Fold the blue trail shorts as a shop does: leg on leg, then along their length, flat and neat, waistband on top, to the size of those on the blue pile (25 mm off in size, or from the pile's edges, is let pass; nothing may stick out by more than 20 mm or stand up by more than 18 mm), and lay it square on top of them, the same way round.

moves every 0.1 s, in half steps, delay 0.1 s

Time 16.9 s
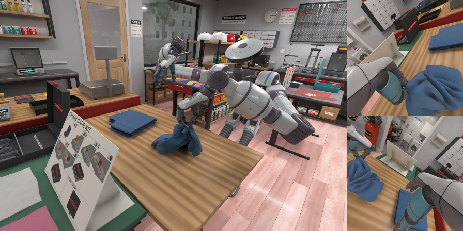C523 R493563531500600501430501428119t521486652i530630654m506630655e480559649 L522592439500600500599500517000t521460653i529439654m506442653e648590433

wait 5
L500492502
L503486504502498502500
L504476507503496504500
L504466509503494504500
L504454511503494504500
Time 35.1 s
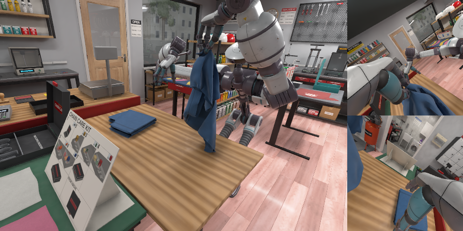C523 R493563531500600501430501428119t521486652i530630654m506630655e480560649 L537506462483594530548534419000t522459653i531439654m506442653e623550441

hold
hold
hold
hold
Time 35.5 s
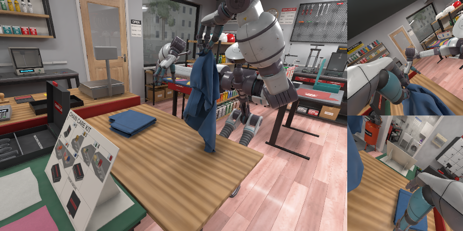C523 R493563531500600501430501428119t521486652i530630654m506630655e480560649 L537506462483594530548534419000t522459653i531439654m506442653e623550441

hold
hold
hold
hold
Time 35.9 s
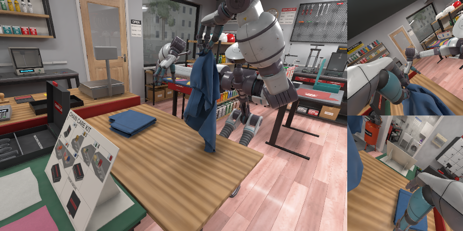C523 R493563531500600501430501428119t521486652i530630654m506630655e480560649 L537506462483594530548534419000t522459653i531439654m506442653e623550441

hold
hold
hold
hold
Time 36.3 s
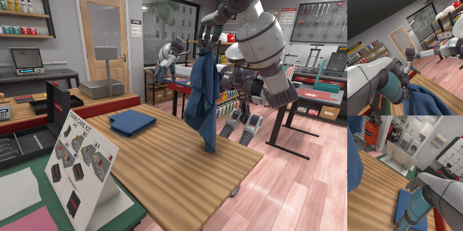C523 R493563531500600501430501428119t521486652i530630654m506630655e480560649 L537506462483594530548534419000t522459653i531439654m506442653e623550441

hold
hold
hold
hold
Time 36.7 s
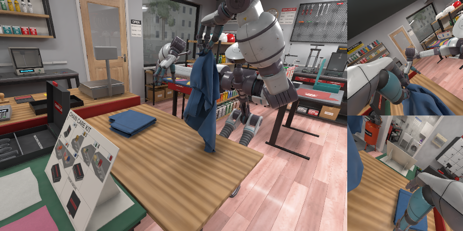C523 R493563531500600501430501428119t521486652i530630654m506630655e480560649 L537506462483594530548534419000t522459653i531439654m506442653e623550441

hold
hold
hold
Rt500503501i500497501m500497500 L500492500
Rt500506501i500494501m500493500 L500486500500498498500
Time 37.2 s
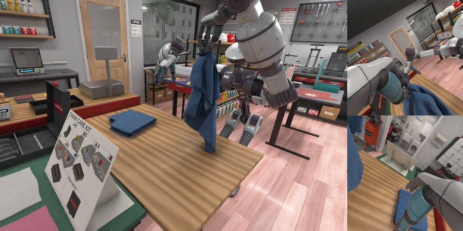C523 R493563531500600501430501428119t521486652i530630654m506630655e480560649 L537506462483594530548534419000t522459653i531439654m506442653e623550441

R500500500498500498500t500509501i500491501m500491500 L502478500500496498500
R502502498t500510500i500490500m500490500 L502474498502494498500
R502502498498500498500t500510500i500490500m500489500 L500464498502492498500
R502502498497500496500t500510500i500490500m500489500 L500456498502490498500
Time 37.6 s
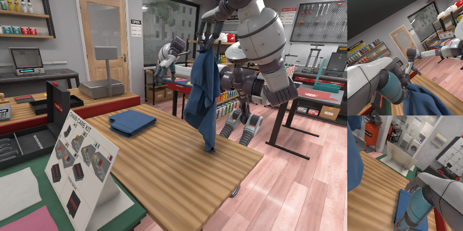C523 R493563531501600500430500428103t522496653i530619655m506621654e480560649 L538502462483594530551534421000t522459653i531439654m506442653e623547442

R500502498t500511500i500490500m500489500 L500452498502490498500
R500502498497500496500t500511500i500490500m500489500 L500452498502488498500
R501504496495500497500t500504500i500499500m500499500 L499464496502484498500
R501504496495500497500t500513500i500493500m500496500 L501476494504482497500
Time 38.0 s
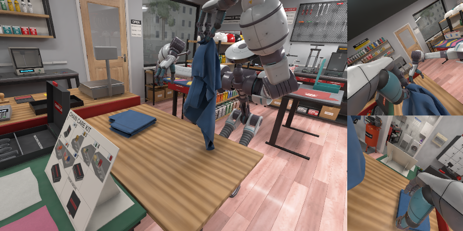C523 R493564530503600498430501428077t522509653i530606655m506606654e480561649 L537493461482594530557534426000t522459653i531439654m506442653e622539445

R503504493495500495500t500501500i500498500 L500486492505480497500
R503504493495500495500t500502500m500498500 L498490492507478496500
R501504494495500495500t500497500m500499500 L499494494507476496500e528502486
R501504494495500495500 L499494494507474496500
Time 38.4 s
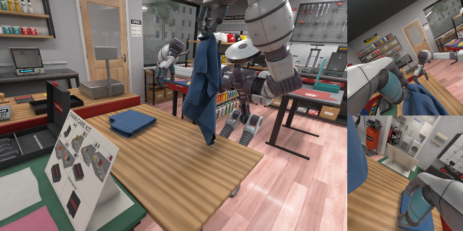C523 R494565528506600494430500428068t521515653i530602655m506603655e480562650 L537489460480593530568535436000t522459653i531439654m506442653e625537444

R501506494494500493500m500499500 L501492494509472496500
R503506493494500493500 L500494492509470496500
R501506494493500493500 L498496490509470496500
R501506494493500493500 L498496492509470496500
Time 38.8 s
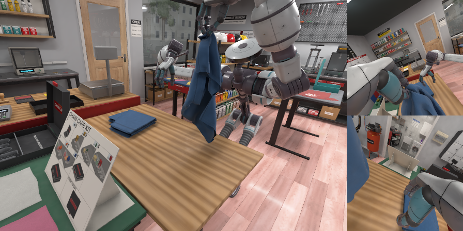C523 R494566527511599490430501428068t521514653i530603655m506603655e480563652 L537488458477592532581536454000t522459653i531439654m506442653e632538441

R501506494493500493500 L498494492509470496500
R503504493493500493500 L501494494509472496500
R503504493494500493500 L501496494509472496500e535500491
R503506493494500493500 L498496492507470496500
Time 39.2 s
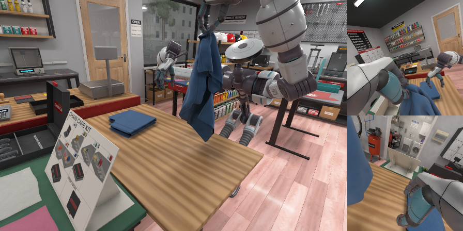C523 R495567525516598485430500428068t521514653i530603655m506603655e480565654 L536487457473591532590536475000t521459653i531439654m506442653e638539438

R503508493493500493500 L498496492507470496500
R501506494493500495500 L499496494510470498500
R501506494493500495500 L499496494510470498500
R501506494494500493500 L500496492509470496500
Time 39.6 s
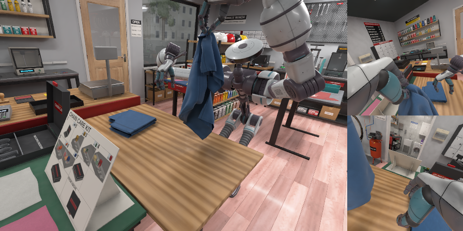C523 R495568523520596481430500428068t521514653i530603655m506603655e481567655 L535487455468589532594534498000t521459653i531439654m506442653e644538437

R503506493494500493500 L498498492509472496500
R501506494493500493500 L498498492507472496500
R501506494493500493500 L498498492507470496500
R503506493494500493500 L499498494509470496500e525480501
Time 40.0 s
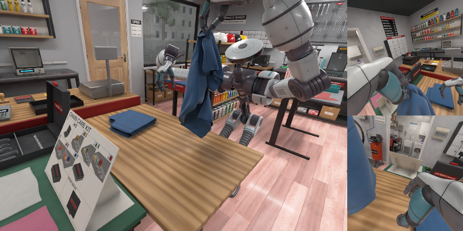C523 R496569522525594476430500428068t521514653i530603655m506603655e481569657 L535486453464588530593531520000t521459653i531439654m506442653e648537436

R503506493493500493500 L501498494509470496500
R503506493493500493500 L500498492507470496500
R501506494493500493500 L498498492508470498500
R500506492494500493500 L498500492508470500500
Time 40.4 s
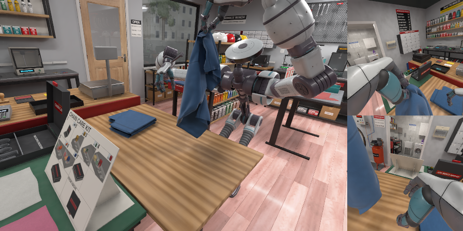C523 R496571520530591472430500428068t521514653i530603655m506603655e482571659 L534486451460587528587526543000t521459653i531439654m506442653e653533437

R500506492494500493500 L500502492506470501500
R502506491493500493500 L500500492506470501500
R503508493493500493500 L501498494507470503500
R503508495493500493500 L499500494507470503500
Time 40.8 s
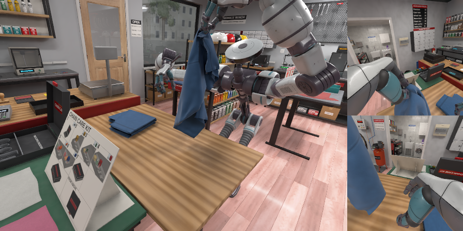C523 R497572518534588468431500428068t521514653i530603655m506603655e482572660 L534486449454586523575524562000t520459653i531439654m506442653e655531437

R501506494495502495500 L500502492506470501500
R501506494495502495500 L500502490508470500500
R502506491493500493500 L498502492506470501500
R503506493493500493500 L498502492506470501500e502480508
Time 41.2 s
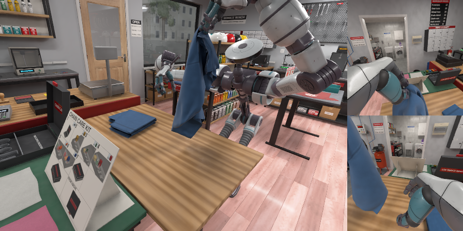C523 R497573516537585464430500429068t521514653i530603655m506603655e483574661 L533487447448584516558521578000t520459653i531439654m506442653e656529438

R501506494493500493500 L499502494506470501500e502480508
R503506493493500493500 L500502492507470503500
R503506493494500493500 L498504492506470501500
R501506494494500493500 L496506493508470500500
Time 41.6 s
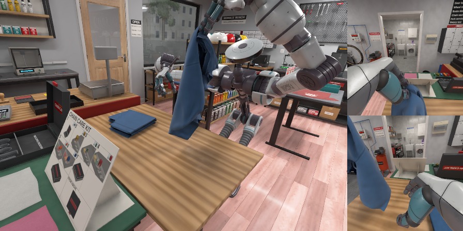C523 R498575514542581459430500429068t521514653i530603655m506603655e483575663 L533488445444583509539517590000t520459653i531440654m506442653e656525439

R501506494493500493500 L497504495508470500500
R501508494493500495500 L499504494506472501500
R503506493495500495500 L499504496504474501500
R503504493495500495500 L499506496504476501500e490482510
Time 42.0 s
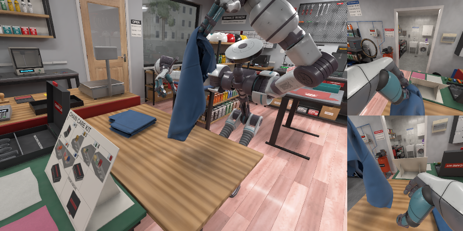C523 R498576513545577456430500428068t521514653i530603655m506603655e484577664 L532489443443582501519512598000t520459653i531440654m506442653e653522441

R501504496495500495500 L497508496504478501500
R501504496495500495500 L498512498504480501500
R501504496 L498526500504482499500
R501504496497500496500 L498538498504484499500
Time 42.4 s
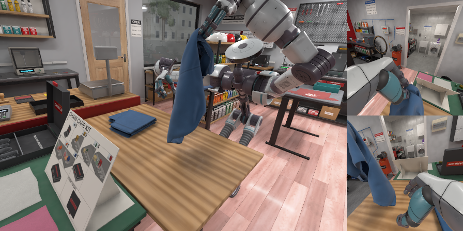C523 R499577511548574453430500428068t521514653i530603655m506603655e484578665 L532491442442581494502509600000t520459653i531440654m506442653e650520442

R501504496497500496500 L497544496504486499500
R502502498497500496500e502498508 L500542498502488500500
R502502498e501494506 L498534500502490500500e501510496
R502500500498500498500e500498502 L500526500502492502500e501506496
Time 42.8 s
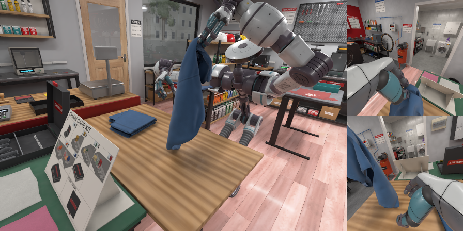C523 R499578510550572451430500428068t521514653i530603655m506603655e484578665 L531500441443582490492506599000t520459653i531440654m506442653e649523441

R500500500 L500518502502494502500e502504498
R500502500 L500514500502496500500
L500504500
L500500500
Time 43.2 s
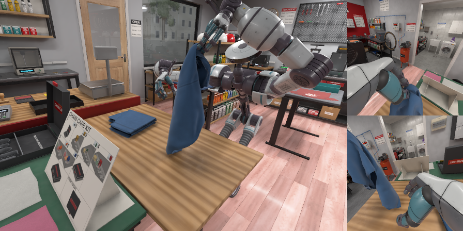C523 R499578510551571451430500428068t521514653i530603655m506603655e484578666 L531505441444582488487505599000t520459653i531440654m506442653e649524441

hold
hold
hold
hold
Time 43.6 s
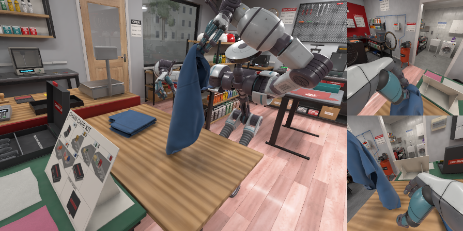C523 R499578510551571451430500428068t521514653i530603655m506603655e484578666 L531505441444582488487505599000t520459653i531440654m506442653e649524441

hold
hold
hold
hold
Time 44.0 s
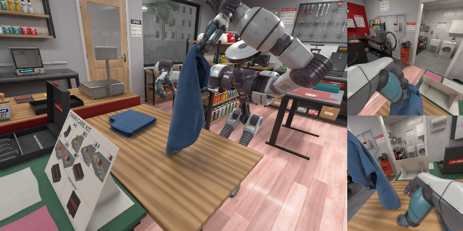C523 R499578510551571451430500428068t521514653i530603655m506603655e484578666 L531505441444582488487505599000t520459653i531440654m506442653e649524441

hold
hold
hold
hold
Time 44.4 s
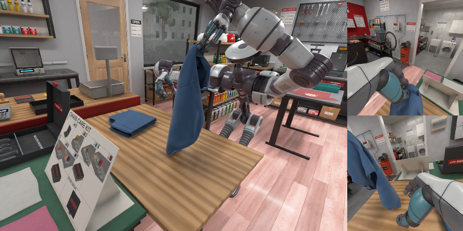C523 R499578510551571451430500428068t521514653i530603655m506603655e484578666 L531505441444582488487505599000t520459653i531440654m506442653e649524441

hold
hold
hold
hold
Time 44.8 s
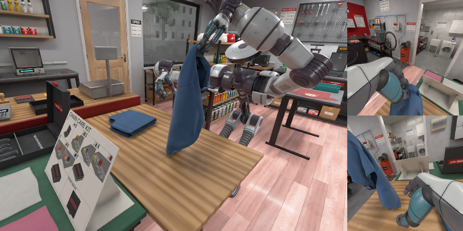C523 R499578510551571451430500428068t521514653i530603655m506603655e484578666 L531505441444582488487505599000t520459653i531440654m506442653e649524441

hold
hold
hold
hold
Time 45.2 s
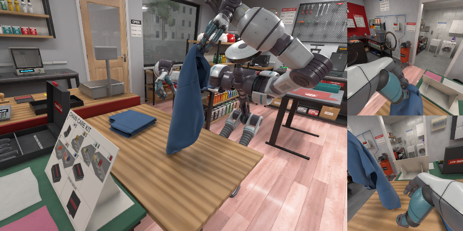C523 R499578510551571451430500428068t521514653i530603655m506603655e484578666 L531505441444582488487505599000t520459653i531440654m506442653e649524441

hold
hold
R501504494500500502500t500502500i500498500m500498500 L502500498
R503510487503500504500t500505500i500496500m500495500 L503502495
R505518476505502505500i500496500m500495500 L506506491
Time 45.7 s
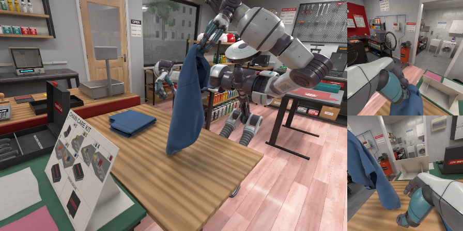C523 R499578509550571451430500428067t521515653i530602655m506601655e484579665 L531505441444582488487505599000t520459653i531440654m506442653e649524441

R506526468507502507500t500504500i500495500m500495500 L510510488500502500500
R508534458512502510500t500504500i500495500m500496500 L513512483
R508540449515504513500i500498500m500499500 L512514479502502498500
R511544445515504515500t500512499i500492499m500496499 L514518477502504498500
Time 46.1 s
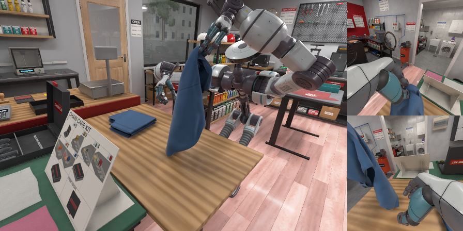C523 R500585502545578456429501429055t522520653i530596655m506595655e481580656 L533508438444582489488505599000t520459653i531440654m506442653e651526439

R511544443515504515500t500501500i500499500m500499500 L516520476500504498500
R513546442515504515500e485500419 L518518476500504498500
R511544443516504517500 L516516476
R511544445516504517500 L516518476502502498500
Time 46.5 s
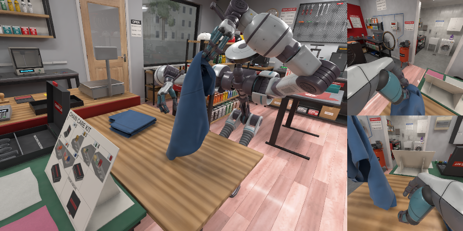C523 R502595490535587464427501431051t522523653i530594655m506594654e478582639 L536512433446584490491506599000t520459653i531440654m506442653e655530437

R511542445516504517500 L514520477502504498500
R511542445515504515500 L516518476e527512492
R512542447515504515500 L518516476500504498500
R512542449518506517500 L518516478
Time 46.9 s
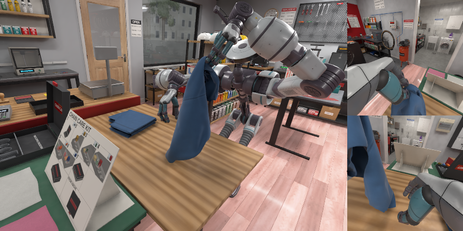C523 R504605479524594474425501433052t522522653i530594655m506594655e477582621 L539516428447584492493505600000t520459653i531440654m506442653e660533436

R512540449518508517500 L516520476502504498500
R513538446517508515500 L514520477
R512540449517510515500 L514518477500502498500
R511536453517510515500 L516516478500502498500
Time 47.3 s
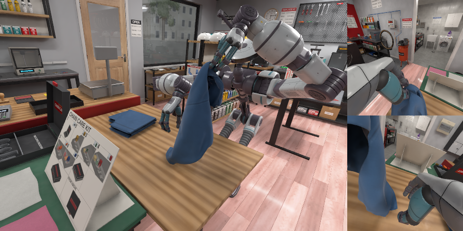C523 R506614468512598486422501438052t522522653i530594655m506594655e479581602 L543521423449586494496505600000t520459653i531440654m506442653e665537434

R512530457515510513500 L514516479500504498500
R511526465513508512500 L511512483
R507522472510506510500 L509510486502502500500
R502514481507504507500 L507506493
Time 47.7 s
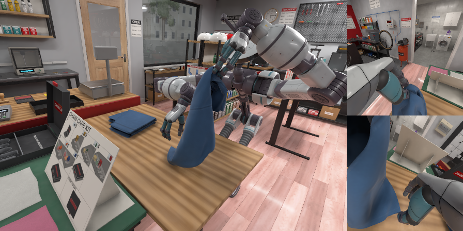C523 R508621460502600497418500443052t522522653i530594655m506594655e483580585 L546524418450586494498505600000t520459653i531440654m506442653e669540433

R502508489505502503500 L503502495
R501502496502502502500 L502500500
Le504496501
hold
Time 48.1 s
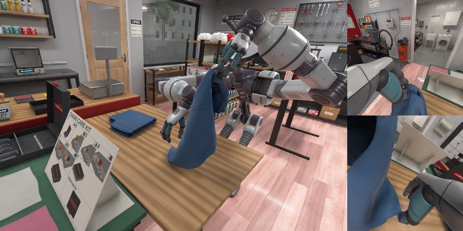C523 R508622458500600500417500445052t522522653i530594655m506594655e485580579 L546525417450586495499505600000t520459653i531440654m506442653e670541433

L500498500500500500500
hold
hold
hold
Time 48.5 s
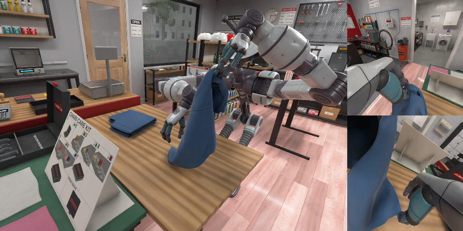C523 R508622458500600500417500445052t522522653i530594655m506594655e485580579 L546525417450586495499505600000t520459653i531440654m506442653e670540433

hold
hold
hold
R504504497500502500500
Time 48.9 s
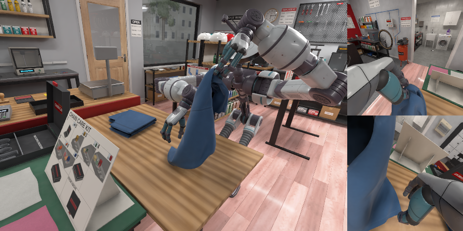C523 R508622458500600500417500445052t522522653i530594655m506594655e485580579 L546525417450586495499505600000t520459653i531440654m506442653e670540433

R506510491500504500500
R511518483500506500500
R512522481500510500500 L502498500
R512526481500512500500
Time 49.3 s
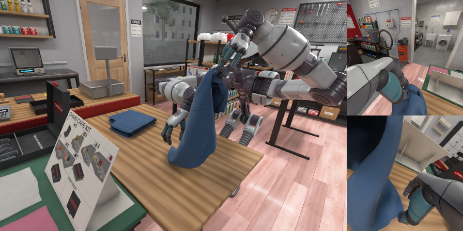C523 R510625455500600500415500448052t522522653i530594655m506594655e486581576 L546525417450586495499505600000t520459653i531440654m506442653e670540433

R511528483500512500500
R507532486500510500500
R506532491500508502500
R503532493500506502500
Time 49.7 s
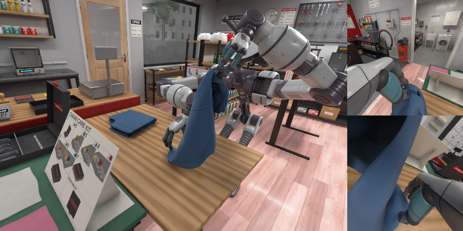C523 R512631452500600500411500455052t522522653i530594655m506594655e489584571 L546525417450586495499505600000t520459653i531440654m506442653e670540433

R503530495
R504524497
R502516500
R500508500
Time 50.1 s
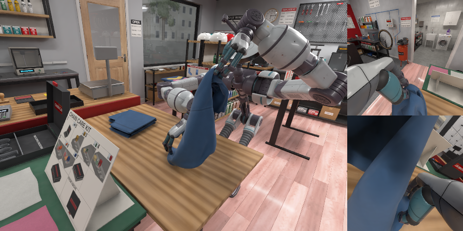C523 R512637451500600500410500457052t522522653i530594655m506594654e490587569 L546525417450586495499505600000t520459653i531440654m506442653e670540433

R500504500
hold
hold
hold
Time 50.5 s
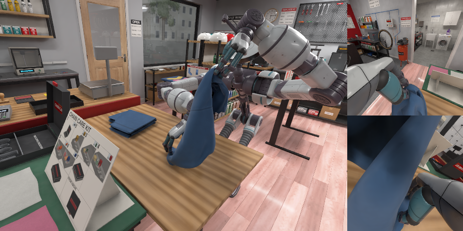C523 R512638451500600500410500457052t522522653i530594655m506594654e490587569 L546525417450586495499505600000t520459653i531440654m506442653e670540433

hold
hold
hold
Rm499501500
